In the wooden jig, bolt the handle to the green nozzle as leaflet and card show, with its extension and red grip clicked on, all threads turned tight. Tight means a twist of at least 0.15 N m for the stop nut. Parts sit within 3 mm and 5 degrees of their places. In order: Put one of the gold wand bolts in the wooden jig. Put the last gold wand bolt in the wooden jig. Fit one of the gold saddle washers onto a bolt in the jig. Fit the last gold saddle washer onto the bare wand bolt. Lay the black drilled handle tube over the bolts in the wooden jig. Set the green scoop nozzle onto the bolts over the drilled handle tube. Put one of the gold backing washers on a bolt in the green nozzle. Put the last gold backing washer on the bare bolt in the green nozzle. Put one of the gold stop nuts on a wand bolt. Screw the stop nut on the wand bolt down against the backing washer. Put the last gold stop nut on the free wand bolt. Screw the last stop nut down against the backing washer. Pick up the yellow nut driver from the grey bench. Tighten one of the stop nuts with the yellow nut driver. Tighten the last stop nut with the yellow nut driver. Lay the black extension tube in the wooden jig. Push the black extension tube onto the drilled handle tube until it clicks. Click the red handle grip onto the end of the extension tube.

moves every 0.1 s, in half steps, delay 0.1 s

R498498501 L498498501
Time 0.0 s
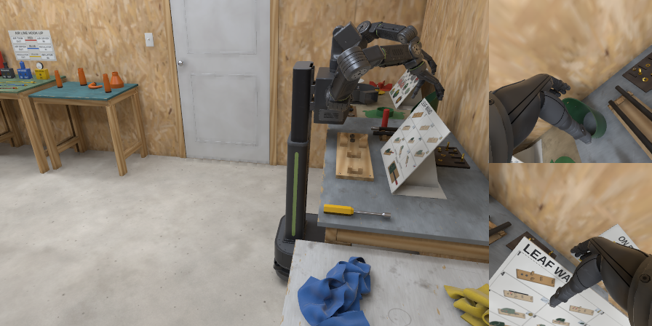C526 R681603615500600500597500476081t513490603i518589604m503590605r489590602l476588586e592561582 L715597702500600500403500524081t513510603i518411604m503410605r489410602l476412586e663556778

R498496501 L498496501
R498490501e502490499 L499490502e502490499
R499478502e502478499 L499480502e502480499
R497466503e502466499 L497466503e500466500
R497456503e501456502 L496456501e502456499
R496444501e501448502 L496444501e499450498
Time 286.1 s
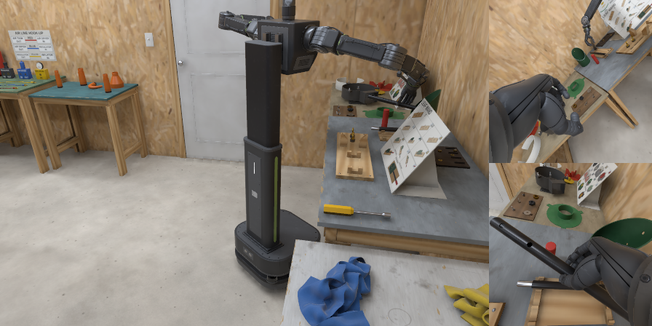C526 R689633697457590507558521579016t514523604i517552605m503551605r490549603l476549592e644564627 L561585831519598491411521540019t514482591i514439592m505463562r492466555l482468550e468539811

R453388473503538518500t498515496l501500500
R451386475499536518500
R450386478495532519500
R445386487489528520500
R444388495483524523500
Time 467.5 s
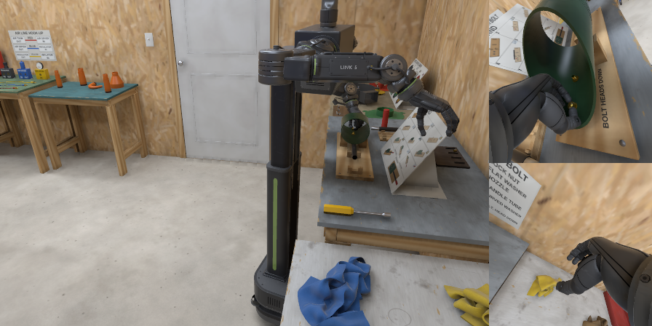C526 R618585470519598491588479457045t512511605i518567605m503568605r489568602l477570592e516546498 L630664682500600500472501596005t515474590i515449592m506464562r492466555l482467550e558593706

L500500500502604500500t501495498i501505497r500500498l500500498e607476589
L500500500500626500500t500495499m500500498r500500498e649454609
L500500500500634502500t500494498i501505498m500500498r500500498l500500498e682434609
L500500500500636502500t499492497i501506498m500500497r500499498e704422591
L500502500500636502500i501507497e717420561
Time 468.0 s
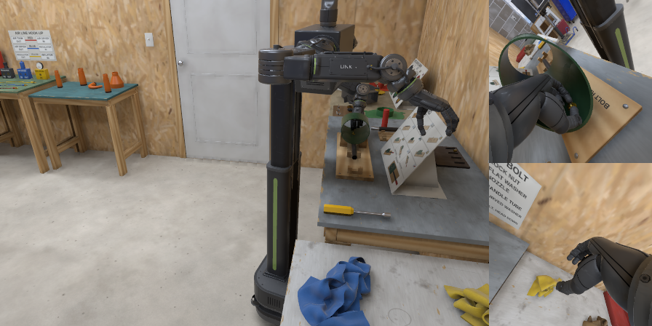C526 R618585470519598491588479457045t512511605i518567605m503568605r489568602l477570592e516546498 L630664682501600500549499587004t517473590i516451591m506463559r492466553l482467548e581586724

L500502498500636502500t498491496l500499499e725422526
L499500496500636502500t497491496i501507496m500500499r500500499e715434494
L500498500500636500500t495490496i501508496r500500498l500499499e665464475
L501498504500614500500m500500499e596500472
L503500503502572500500t491490495i502509496m500500498r500499498l501500499
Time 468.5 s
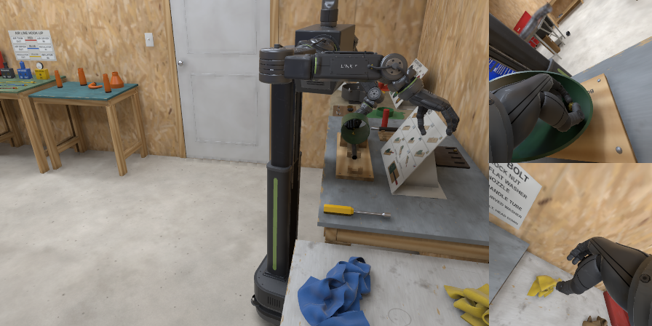C526 R618585470518598490588479457045t512511605i518567605m503568605r489568602l477570592e516546498 L629664682500600500600500505000t523470589i515452591m506463557r492465551l482466546e625572729

L502502500500534500500t494492496i502510494l501500498e492530494
L501502498500508498500t496494497l500500499
L500502494500492498500t496500499i500503497m500500502r500500502l500500501
L502500493500464498500t495509503i499495500r500502503l501502503
L502500491500422500500t495512504i499492501m500500506r500501503l500501505
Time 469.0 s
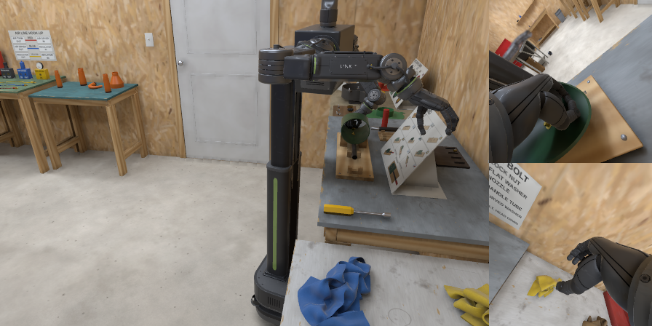C526 R618585471519598490588479457045t512511605i518567605m503568605r489568602l477570592e516546498 L629664683500600500599500486000t520464587i516454590m506463556r492465550l482466546e628574727

L504500491500392500500t494513504i498491502e510430514
L506502490498384500500t493513504i498492502m500500504r500500502e454464524
L506504492500386498500t493511504i499494502e377518529
L504500499500382498500t496504501r500500502e304556522
L501500506501372498500t500500499i500501500r500500502e268574496
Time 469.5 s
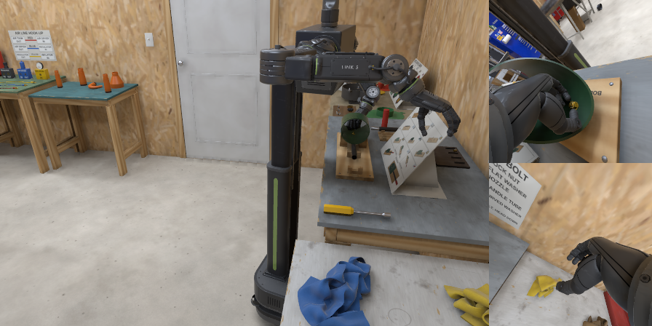C526 R618585470518598491588479457045t512511605i518567605m503568605r489568602l477570592e516546498 L630664681500600500582500557012t513478591i514444592m506463562r492466554l482467550e622567731

L500500510500362500500t502492497i502509496m500500498r499500500l501500499e261580461
L500500508500358500500t503485494i503514493m500500497r500500498l501500498e258590416
L501500506500356500500t501501500i500500501m499500500r500500499l501500500e265606359
L499502504500358500500t500502501i499500501r500500501l500500501e292598329
L497502503500392500500t501500500i500502500m500500501r500500501l500501500
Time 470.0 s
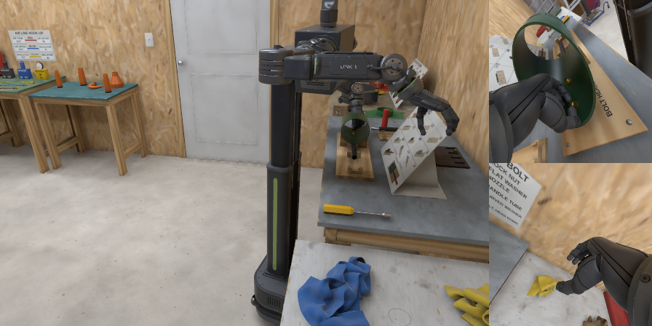C526 R618585470519598491588479457045t512511605i518567605m503568605r489568602l477570592e516546498 L631663682500600500496500600004t514473589i516449590m505463561r492466554l482467549e573585722

Lt500497499i500504498m500500499r500500499l500500499
L500500502500482500500t501495498i501505498m500500498l500500498
L503502503500504500500t501495498i501506498r500500498
L502502501500540500500t501494498m500500498r500499498l500499498e530508519
L500502500502584500500t501493498i501507497m500500498
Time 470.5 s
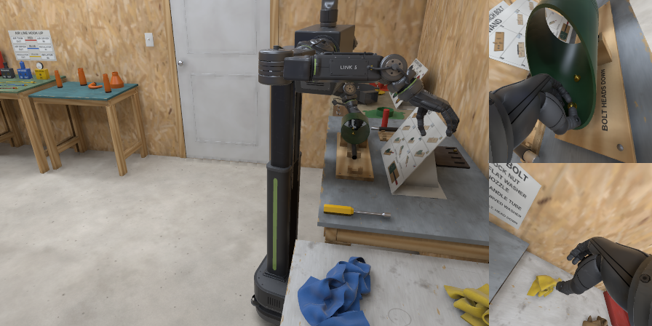C526 R618585470519598491588479457045t512511605i518567605m503568605r489568602l477570592e516546498 L630663682500600500464500593004t515473589i515450591m505463559r492466553l482467548e557592705

L500502500500620500500t500492498i501508497m500500498r500499498e619480596
L502502500500636500500t500491497i501508496e662448622
L502502501500640502500i502508496l500500499e692430617
L500502502500642502500t499489495i502509495e715418595
L498502500500642502500i502510495m500500499e725420559
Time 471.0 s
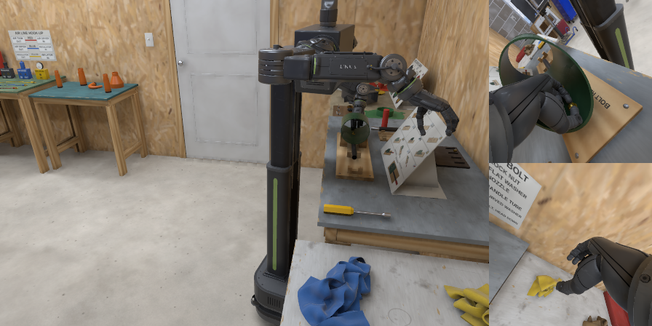C526 R618585470519598491588479457045t512511605i518567605m503568605r489568602l477570592e516546498 L630663681501600500549499587003t518473590i516451591m505463557r492465551l482466546e581586724

L500502498500644502500t497489494i501510494r500500499e732422523
L500500498500642502500t496489495i501510494e717438487
L500498502500640502500t495487494i502510494m500499499l500500499e664472470
L501498506502608500500t492487494i502511494m500499498r500499499
L503500503500564500500t494489494r500499498l500499498
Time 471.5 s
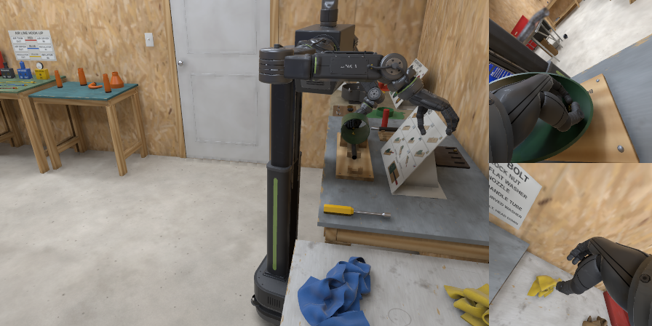C526 R618585470519598490588479457045t512511605i518567605m503568605r489568602l477570592e516546498 L629663682500600500600500501000t523467588i516453590m505463556r492465550l482466545e626572729

Lt495494497m500500498e487526497
L503502497500502498500t497498499i501508496m501500500r500501500l501500500e477524499
L505502497500488498500t496505502i500500499m500501504r500500501l500500502e474514504
L505502497500454500500t494511504i498493501m500500505r500502506l500501503
L505502495500412500500t494512504i498491502m500500505r500501504e478464518
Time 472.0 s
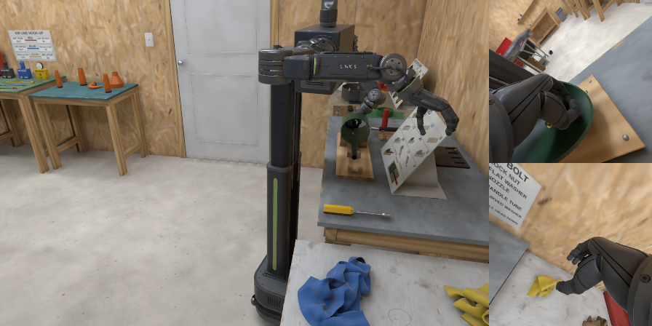C526 R618585470519598491588479457045t512511605i518567605m503568605r489568602l477570592e516546498 L629663682500600500599500488000t521463587i517454590m506463556r492465549l482466545e627575728

L504502493500378500500t493514504i498490502m500500505l500501502e438472526
L507502494500362498500t492514504i498492502m500500502r500500502e360514525
L506504499500358498500t490513504i498494501m500500502l500500501e300554507
L503500503500356500500t492506502r500500502l501501503e271576475
L500500506500356500500t499499499i499500500e271578440
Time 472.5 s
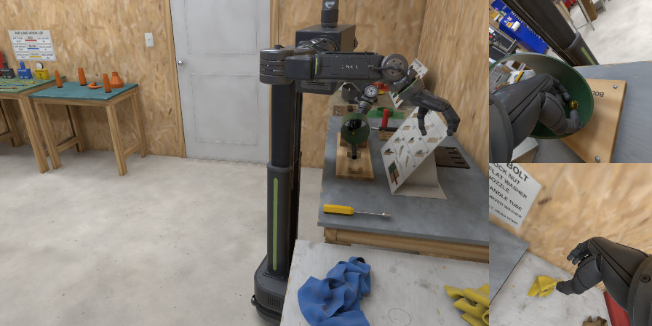C526 R618585470519598491588479457045t512511605i518567605m503568605r489568602l477570592e516546498 L631664681500600499572500570014t513479591i514443592m506463562r492466554l481467548e608574732

L500500506500356500500t502496500i500503500e279582401
L500500506500358500500t503496499e297582365
L500500506500358500500t501499500i500502500e323572342
L499502504500392500500t501497500i501506500
L499502502500442500500
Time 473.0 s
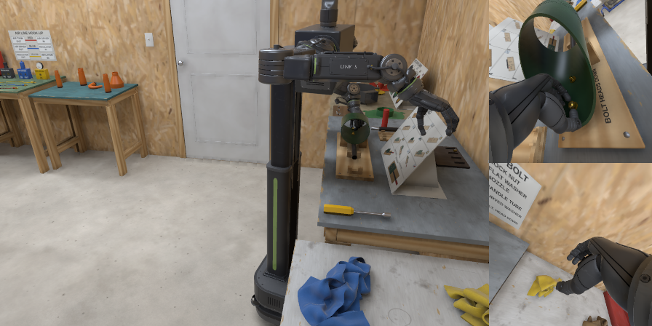C526 R618585470519598491588479457045t512511605i518567605m503568605r489568602l477570592e516546498 L631664682500600499476501597010t514477591i514445592m506463562r492466555l482468550e563591712

L500502500500484500500t501497500i501505500
L502500501500504500500t500497500
L502500501500540500500t500500499i500502499
L500500500502584500500t501490495i502512493m500500499r500500499l500499499
L500502500502620500500t502482489i504519486m500500497r500500497l500500498e621474604
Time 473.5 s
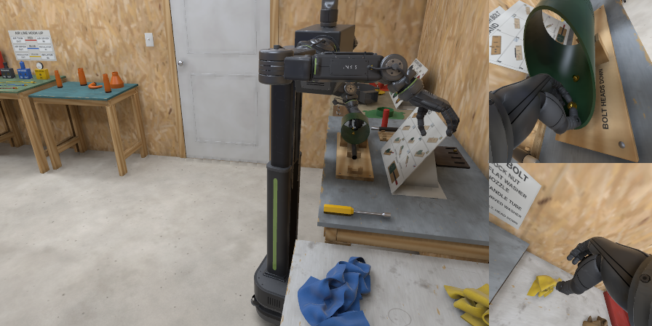C526 R618585470519598491588479457045t512511605i518567605m503568605r489568602l477570592e516546498 L630664682500600500474500596005t514474591i515450592m506463562r492466555l482468550e557593705

L500500500500636500500t503480488i505520485l501500498e658452619
L500500500500640502500t501481489i504519487m500500497l501500498e687432614
L498502500500642502500t499482490i504518488m500500497r500500498l501500498e709420592
L497502503500642502500t497484491i504517489r500500498l500500498e725418559
L496502501500642502500t495487493i503515491m500500497r500500498l500500498e735418524
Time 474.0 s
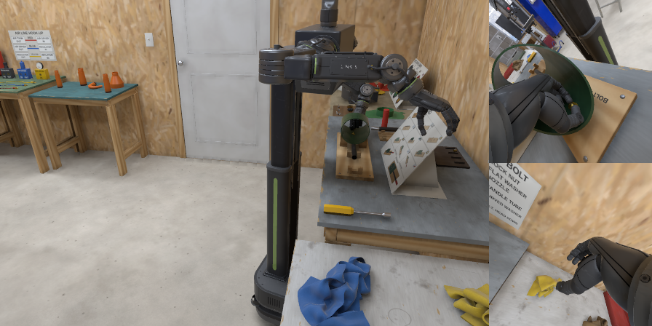C526 R618585470519598491588479457045t512511605i518567605m503568605r489568602l477570592e516546498 L630664681501600500567499574003t520473590i515452592m506463558r492466552l483467547e590583728

L498502500500642502500t494490495i503512493r500500498l500500498e718438489
L501500504500640502500t496495498i501507496e664472470
L504500507500602500500t496498499i500502499e596494470
L507500504500550500500t498503501i500498500m500500501r500500501l500500501e546496485
L507502502500512498500t498506501i500498500
